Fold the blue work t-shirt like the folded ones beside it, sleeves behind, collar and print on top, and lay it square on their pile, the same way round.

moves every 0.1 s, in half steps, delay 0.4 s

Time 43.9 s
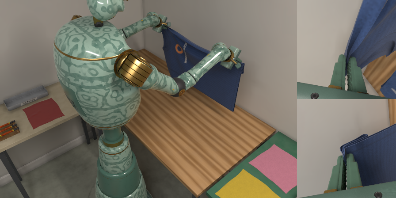C540 R618697557568558545455581464004e526688495 L523697676545556569455582464006e435682609

R460550468491502511500 L462552470493498509500e469520493
R460550468491500509500 L460550470493498511500
R462550468491500509500 L460550470493500511500
R462548470493500509500e477524472 L460548470493500509500
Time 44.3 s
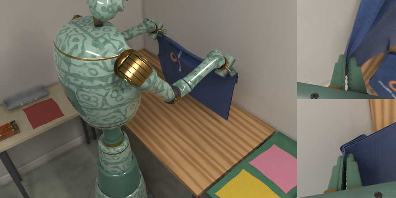C540 R610708551564565541449576459004e520695490 L515708670541563566449576459006e428688606

R460550470493500509500 L460550470493500507500
R462550468495500507500 L462550470493500507500
R462550468495500507500 L460550468495500509500
R460548468493500507500 L460548468495500509500
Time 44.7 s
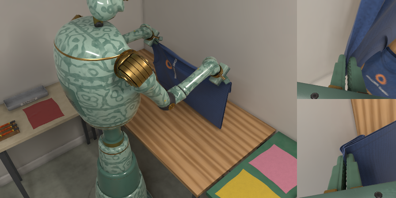C540 R602719544559572536444569455004e514701486 L507719663536569562444570455006e421692604

R460548468493500507500 L460548470495500507495e467510490
R462548470495500509500 L460548470493500507500
R462548470495500509500 L460550470493500507500
R462548468493500507500 L462550470495498507500
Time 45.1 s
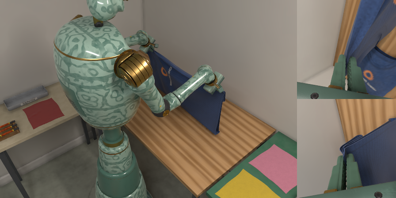C540 R593730538555576533440564452004e507707480 L498730656532574559440564452006e414696601

R462548468493500507500e471514473 L462548470495498509500
R460550470495500507500e471512473 L460548468495500509500
R460548470496500504500e465512474 L460548468
R460548470e461510476 L460548470498500502500
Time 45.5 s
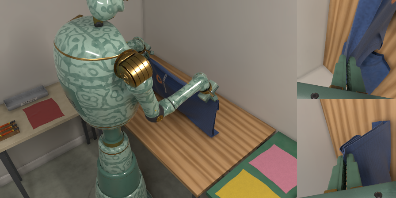C540 R585740531551581530437559449004e500710475 L490741650529578556437559449004e406699598

R462548468498502502500e466510470 L462548470496500502500
R462548468498502502500e470508465 L462548470
R464548470498500502500 L462548470498500502500
R462548470498500502500 L462548470498500502500
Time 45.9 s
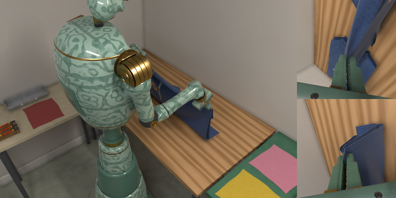C540 R577751524548583527435555447004e493713469 L482751643525581554435555448004e400701594

R462548470498500502500e472502467 L462548470498500502500e476514464
R462548470496500502500e476502464 L462548470498500502500
R462548468e471500473 L462548470
R462546470498500502500 L462546470500500502500e478508468
